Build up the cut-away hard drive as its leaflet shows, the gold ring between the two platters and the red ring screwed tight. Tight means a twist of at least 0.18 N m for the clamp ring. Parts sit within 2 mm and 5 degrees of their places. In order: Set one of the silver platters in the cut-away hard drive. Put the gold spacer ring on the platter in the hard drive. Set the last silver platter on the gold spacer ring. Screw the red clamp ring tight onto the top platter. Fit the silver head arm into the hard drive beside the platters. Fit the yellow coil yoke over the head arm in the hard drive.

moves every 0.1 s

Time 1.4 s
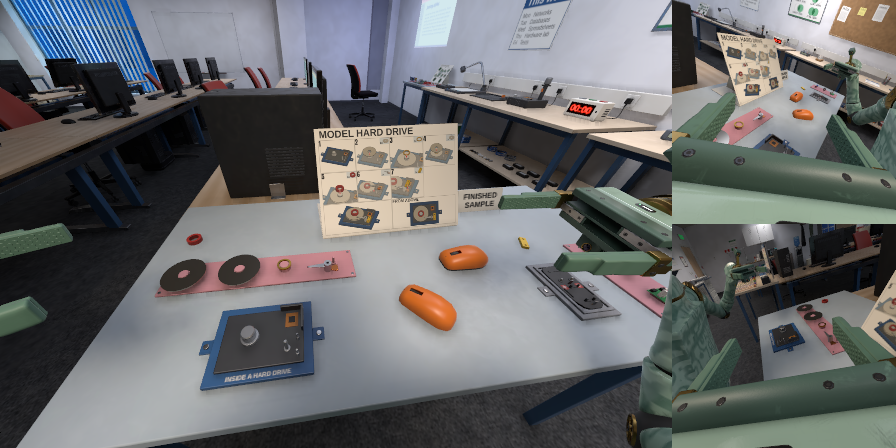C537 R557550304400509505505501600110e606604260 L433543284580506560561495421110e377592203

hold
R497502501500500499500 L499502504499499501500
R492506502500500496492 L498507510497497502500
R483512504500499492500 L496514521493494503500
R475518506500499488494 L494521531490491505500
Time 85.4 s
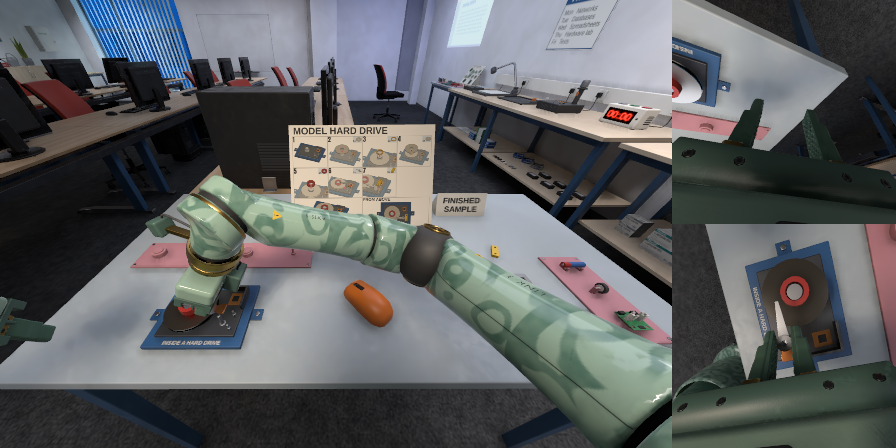C537 R439594303458591500501500600017e532566309 L387583286477591535404485475048e363536205

R500500500500500500500
R500500500
hold
hold
R502500499
R503502499500499500500
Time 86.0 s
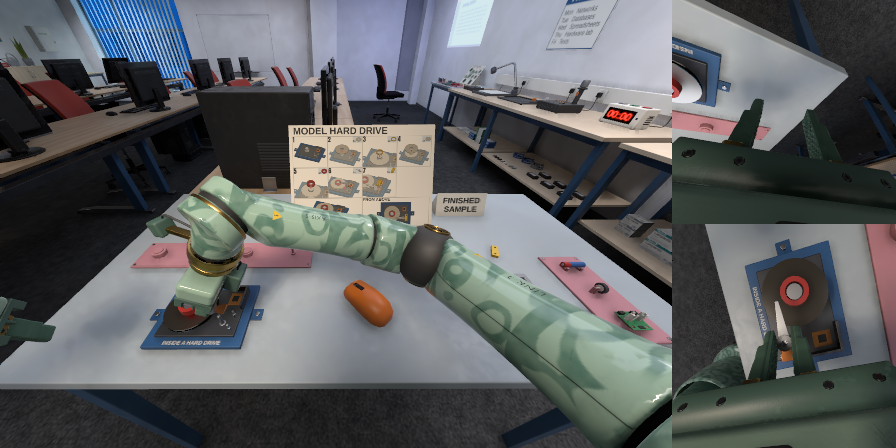C537 R439595303458591500501500600017e532567309 L387583286476591535404485475048e363537205

R503503499500498500500
R503504500500498500500
R503504500
R502504499
R501504499
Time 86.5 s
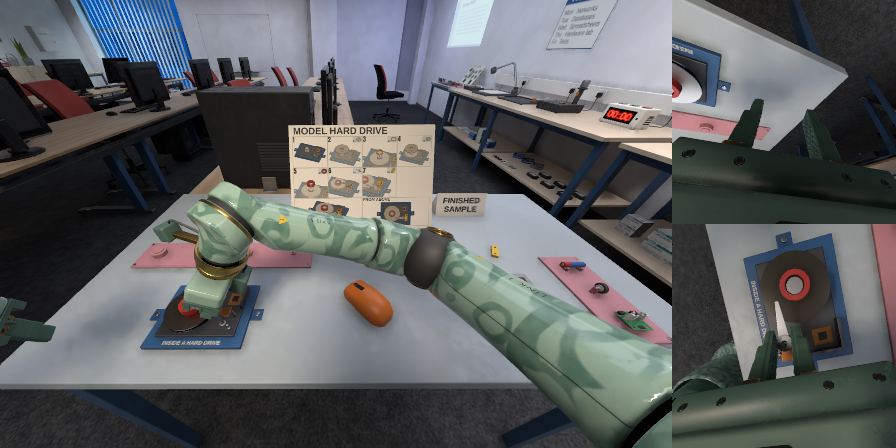C537 R441597303458591499498500600017e533568309 L387583286477591535404485475048e363537205

R500505499
R500505499
R500505500
R500505500
R500505500
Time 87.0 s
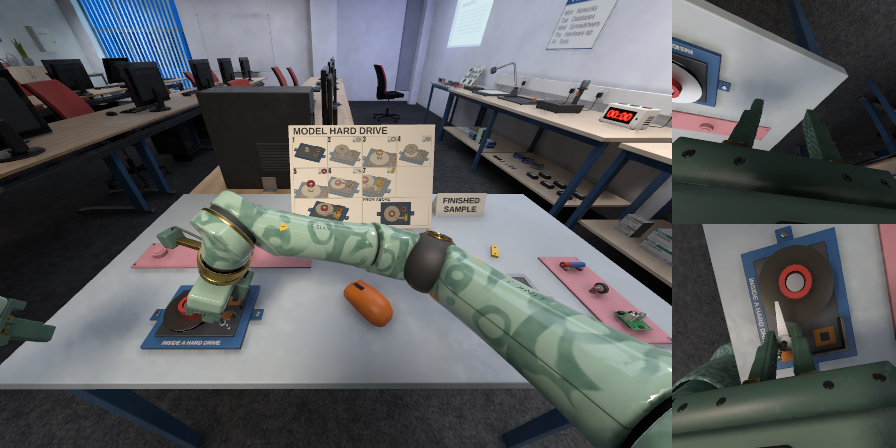C537 R441600303458591499498500600017e534570309 L387583287476591535404485475048e363537205

R500505500
R500505500
R500505500
R500505500
R500505500
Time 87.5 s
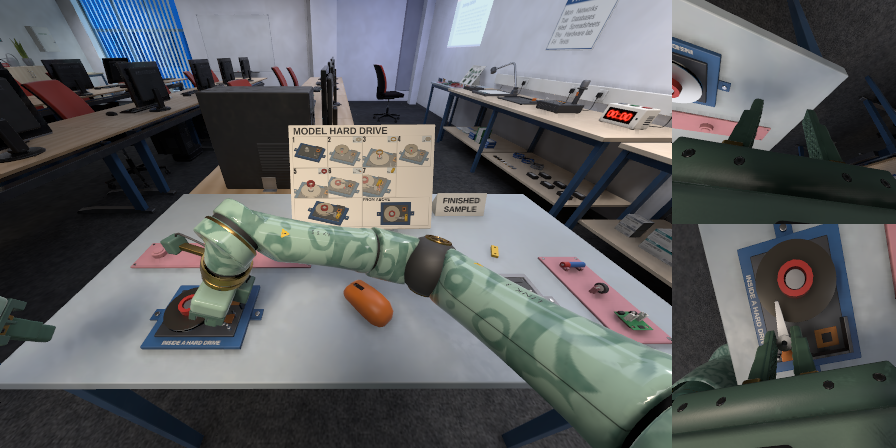C537 R441603303458591499498500600017e534571308 L387583287476591535404485475048e363537205

R500504500
R500504500
R501503500
R501502500
R500501500
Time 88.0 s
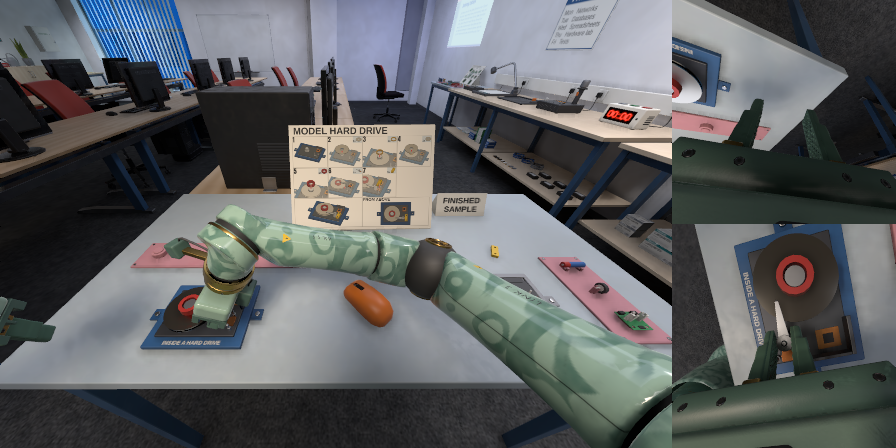C537 R441605303458591499498500600017e534573308 L387583287477591535404485475048e363537205

hold
hold
R500500500500499500511
hold
hold
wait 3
